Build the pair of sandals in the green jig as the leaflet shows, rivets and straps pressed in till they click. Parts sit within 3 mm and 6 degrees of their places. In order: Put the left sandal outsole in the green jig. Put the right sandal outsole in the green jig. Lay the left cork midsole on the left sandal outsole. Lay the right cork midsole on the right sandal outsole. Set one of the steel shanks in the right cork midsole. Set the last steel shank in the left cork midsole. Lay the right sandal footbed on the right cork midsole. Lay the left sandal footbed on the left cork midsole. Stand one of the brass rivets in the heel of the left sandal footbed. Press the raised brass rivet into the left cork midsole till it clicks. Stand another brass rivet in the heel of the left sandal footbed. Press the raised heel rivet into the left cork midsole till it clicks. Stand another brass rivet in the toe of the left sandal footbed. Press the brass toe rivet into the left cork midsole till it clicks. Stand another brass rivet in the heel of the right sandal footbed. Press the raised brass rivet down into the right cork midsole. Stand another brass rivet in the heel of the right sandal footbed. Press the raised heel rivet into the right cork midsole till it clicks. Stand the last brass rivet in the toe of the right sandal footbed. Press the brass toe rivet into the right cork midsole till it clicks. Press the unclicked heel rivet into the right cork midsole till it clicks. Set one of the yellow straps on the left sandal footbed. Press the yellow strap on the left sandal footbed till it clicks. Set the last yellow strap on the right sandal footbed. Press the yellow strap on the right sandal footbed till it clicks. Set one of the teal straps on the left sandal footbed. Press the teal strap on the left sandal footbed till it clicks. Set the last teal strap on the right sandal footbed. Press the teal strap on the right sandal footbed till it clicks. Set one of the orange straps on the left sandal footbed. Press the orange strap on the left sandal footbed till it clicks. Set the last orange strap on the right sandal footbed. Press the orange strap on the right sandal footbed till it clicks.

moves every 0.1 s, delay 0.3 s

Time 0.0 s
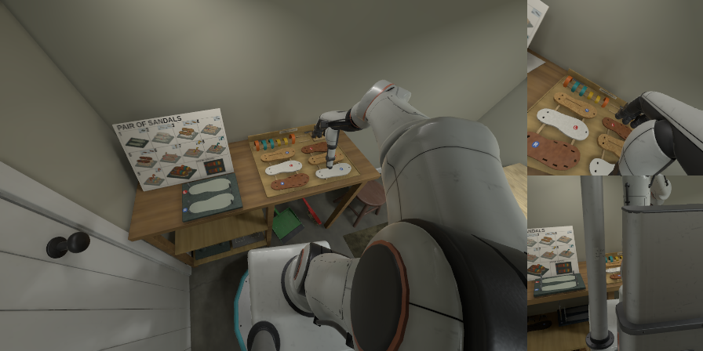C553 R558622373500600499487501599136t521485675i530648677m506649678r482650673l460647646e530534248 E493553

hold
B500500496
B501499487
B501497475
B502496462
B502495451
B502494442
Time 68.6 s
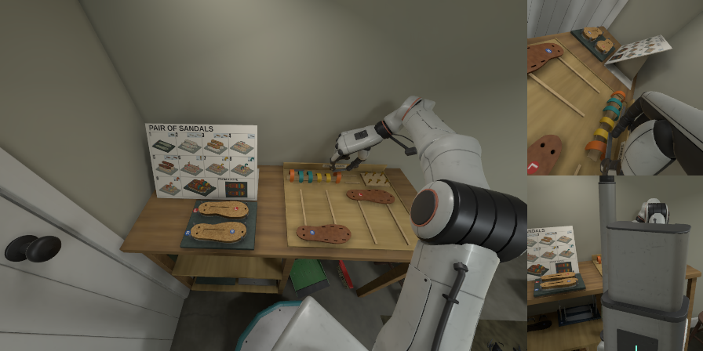C546 R582632386502599514400501507026t520534676i522599678m509564589r486561579l469560572e577561285 E543546

R452498473
R453498474499501501500
R453499475499502501500
R452499474
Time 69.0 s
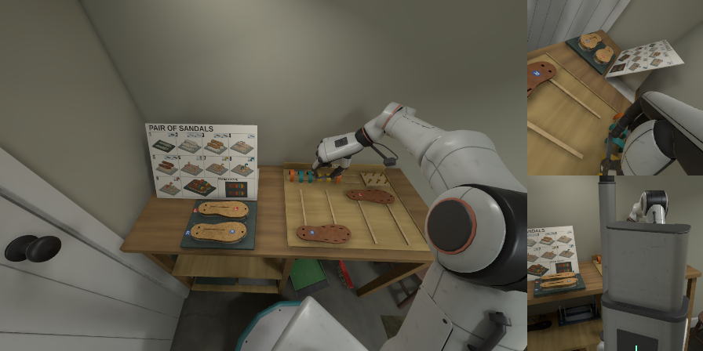C546 R561632374502599515400501510026t520534676i522599678m509564589r486561579l469560572e566547271 E543546

R454499474500501501500
R453498474500502501500
R453498474500502501500
R452498474
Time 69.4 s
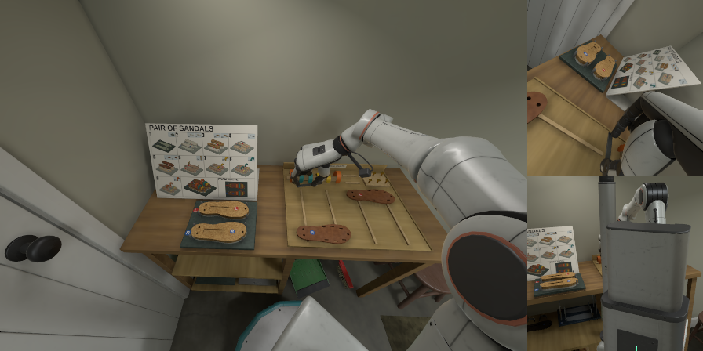C546 R540632363503599514401501512026t520534676i522599678m509564589r486561579l469560572e558540259 E543546

R453499474500501501500
R453499474500502501500
R453499474500502502500
R453498475501502502500
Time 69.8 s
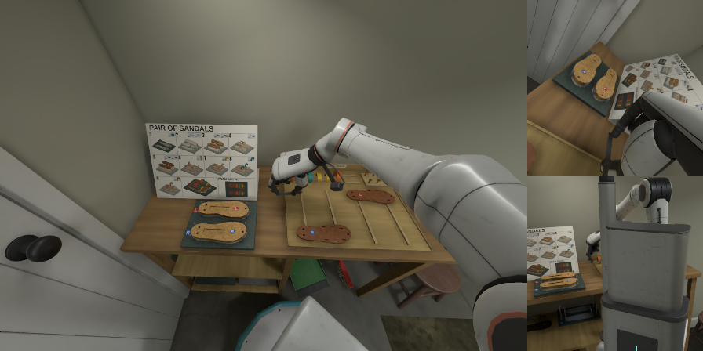C546 R517632350504599514401502515026t520534676i522599678m509564589r486561579l469560572e552535243 E543546

R452498474
R454499474500501501500
R452499474
R452499475500501501500
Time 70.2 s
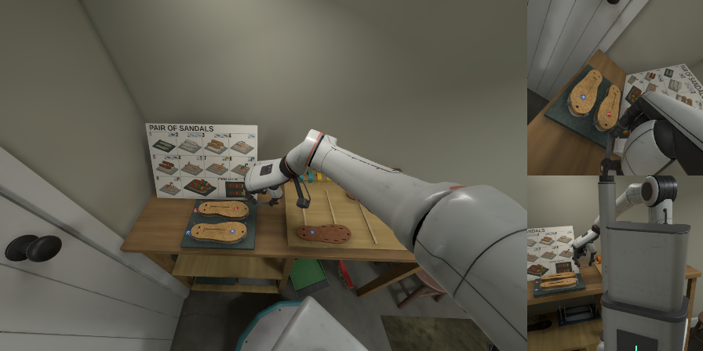C546 R499632341504599514402501518026t520534676i522599678m509564589r486561579l469560572e551534236 E543546

R455498476
R456499476500501502500
R461501479
R467503482
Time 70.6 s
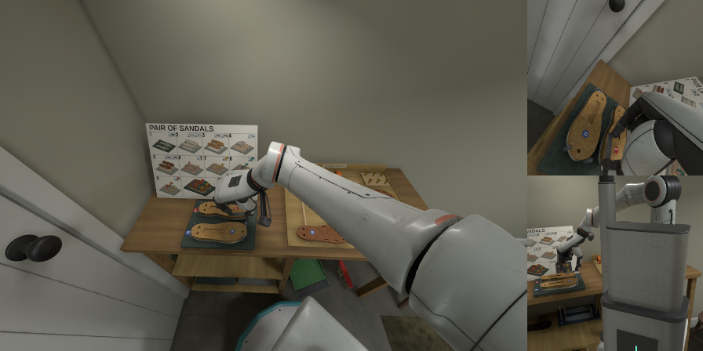C546 R476632328505599514402502520026t520534676i522599678m509564589r486561579l469560572e550534230 E543546

R477507488
R487511493
R495509497
hold
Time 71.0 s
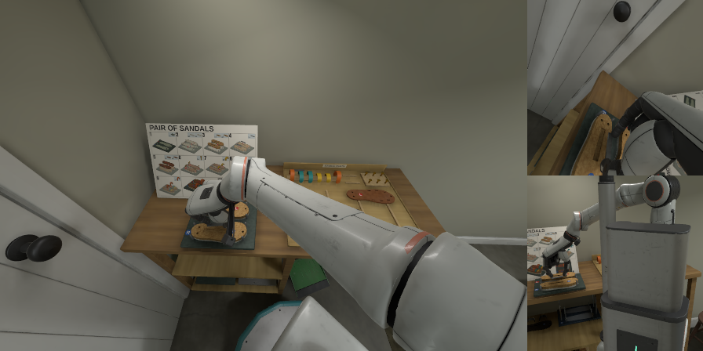C546 R462633321504599514402501521026t520534676i522599678m509564589r486561579l469560572e550534230 E543546

hold
hold
hold
hold
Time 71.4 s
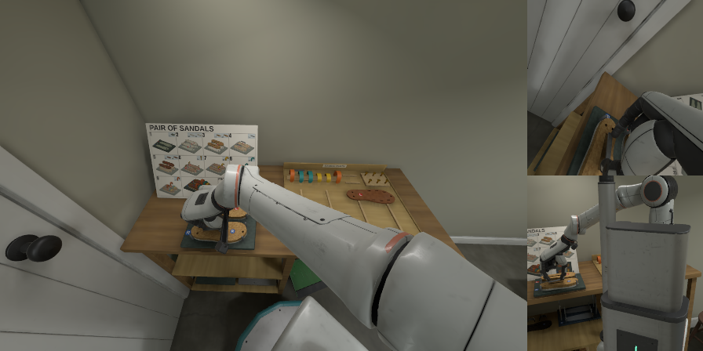C546 R460636320504599514402501521026t520534676i522599678m509564589r486561579l469560572e549534231 E543546

R501500500
hold
hold
R501499500
hold
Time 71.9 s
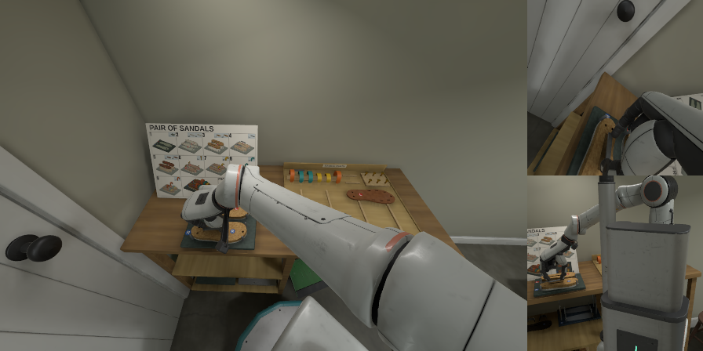C546 R460636320503599514402500521026t520534676i522599678m509564589r486561579l469560572e549534231 E543546

R501500499501501500500
R501501498505504498500
R500501496507505497500
R500501495508505497500
R500502496507504498500
R500502498504502499500
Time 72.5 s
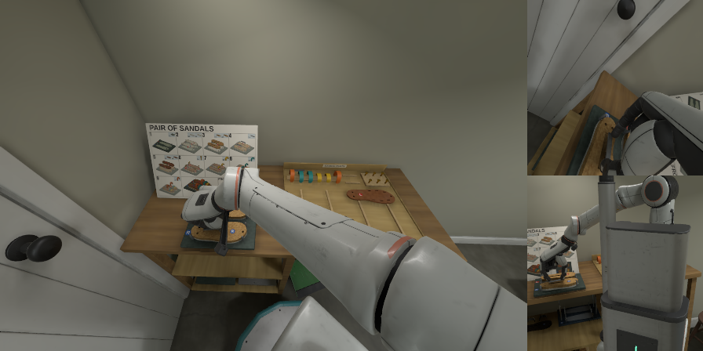C546 R460637320505598517403501523026t520534676i522599678m509564589r486561579l469560572e549534230 E543546

R500503500
R500502500
R500501499
R499500498
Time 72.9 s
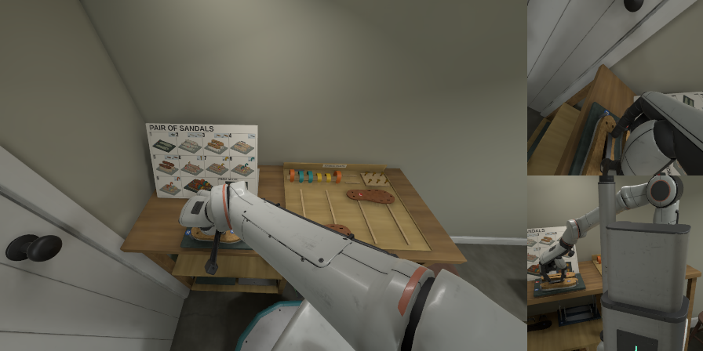C546 R460638319509596525404502529026t520534676i522599678m509564589r486561579l469560572e551534227 E543546

R499500499499500500500
R500500500497500501500
R501500501496500502500
R502501502494500503500
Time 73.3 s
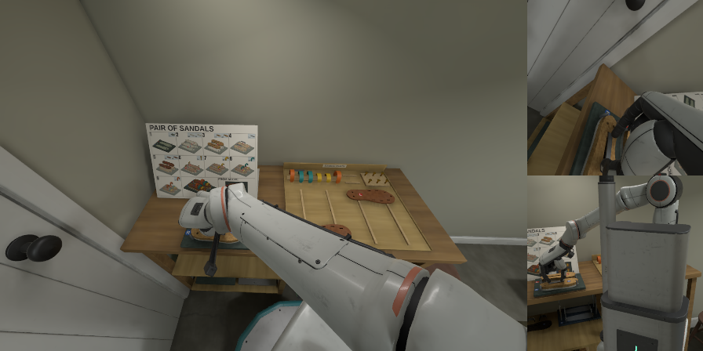C546 R460639319509596525404502529026t520534677i522599678m509564589r486561579l469560572e551534228 E543546

R503501503493500503500
R503501502494500503500
R503501502
hold
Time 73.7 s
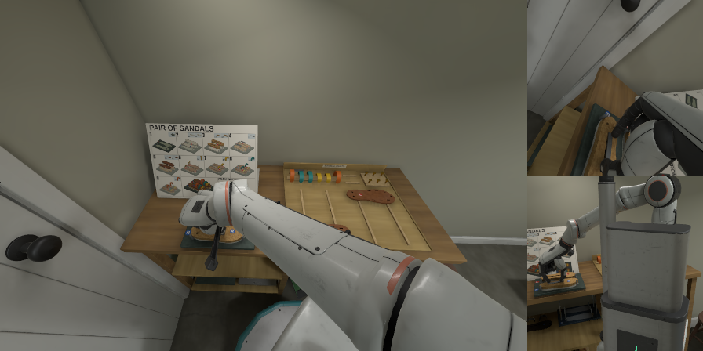C546 R459639319507598520404501529026t520534677i522599678m509564589r486561579l469560572e550534229 E543546

R502500500499500500500
hold
hold
Rt503518496i502482495m500500501r499500501
